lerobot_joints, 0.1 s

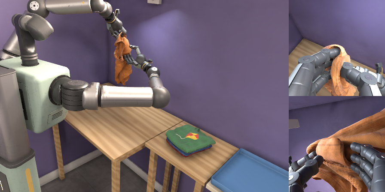R joints 86 56 -96 91 32 36 -78, 662 -122 436, 28 90 34, 10 33 -94, 52, tips 0 -35 145, 23 35 147, 0 34 147, -23 34 147. L joints 152 -9 -120 67 -68 24 -98, 649 -64 533, 74 4 -67, 8 -100 3, 0, tips 0 5 143, 23 -2 144, 0 -13 147, -23 -3 144. Torso joints 673. Base. Camera -514 -851 788, 80 41 -43, 48 -87 6
{"right_j1.pos": 86.4, "right_j2.pos": 55.9, "right_j3.pos": -95.9, "right_j4.pos": 91.4, "right_j5.pos": 32.0, "right_j6.pos": 35.6, "right_j7.pos": -78.2, "right_grip.pos": 41, "right_thumb_x.pos": 0.0, "right_thumb_y.pos": -35.3, "right_thumb_z.pos": 144.8, "right_index_x.pos": 23.0, "right_index_y.pos": 34.6, "right_index_z.pos": 146.9, "right_middle_x.pos": 0.0, "right_middle_y.pos": 34.5, "right_middle_z.pos": 146.6, "right_ring_x.pos": -23.0, "right_ring_y.pos": 34.2, "right_ring_z.pos": 146.9, "left_j1.pos": 152.2, "left_j2.pos": -9.3, "left_j3.pos": -119.6, "left_j4.pos": 67.0, "left_j5.pos": -67.6, "left_j6.pos": 24.4, "left_j7.pos": -98.4, "left_grip.pos": 0, "left_thumb_x.pos": 0.0, "left_thumb_y.pos": 5.0, "left_thumb_z.pos": 142.7, "left_index_x.pos": 23.0, "left_index_y.pos": -2.4, "left_index_z.pos": 143.7, "left_middle_x.pos": 0.0, "left_middle_y.pos": -12.7, "left_middle_z.pos": 147.4, "left_ring_x.pos": -23.0, "left_ring_y.pos": -3.1, "left_ring_z.pos": 144.0, "t1.pos": 673.5, "forward.pos": 0.0, "left.pos": 0.0, "turn_left.pos": 0.0}

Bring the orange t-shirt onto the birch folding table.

{"right_j1.pos": 86.8, "right_j2.pos": 54.9, "right_j3.pos": -95.8, "right_j4.pos": 91.3, "right_j5.pos": 31.4, "right_j6.pos": 34.7, "right_j7.pos": -78.4, "right_grip.pos": 41, "right_thumb_x.pos": 0.0, "right_thumb_y.pos": -35.3, "right_thumb_z.pos": 145.0, "right_index_x.pos": 23.0, "right_index_y.pos": 33.7, "right_index_z.pos": 146.9, "right_middle_x.pos": 0.0, "right_middle_y.pos": 33.6, "right_middle_z.pos": 146.6, "right_ring_x.pos": -23.0, "right_ring_y.pos": 34.4, "right_ring_z.pos": 146.8, "left_j1.pos": 152.2, "left_j2.pos": -9.3, "left_j3.pos": -119.6, "left_j4.pos": 67.0, "left_j5.pos": -67.6, "left_j6.pos": 24.4, "left_j7.pos": -98.5, "left_grip.pos": 0, "left_thumb_x.pos": 0.0, "left_thumb_y.pos": -2.5, "left_thumb_z.pos": 138.3, "left_index_x.pos": 23.0, "left_index_y.pos": -2.8, "left_index_z.pos": 144.1, "left_middle_x.pos": 0.0, "left_middle_y.pos": -1.4, "left_middle_z.pos": 143.2, "left_ring_x.pos": -23.0, "left_ring_y.pos": -3.0, "left_ring_z.pos": 143.4, "t1.pos": 673.5, "forward.pos": 0.1, "left.pos": 0.1, "turn_left.pos": 0.0}
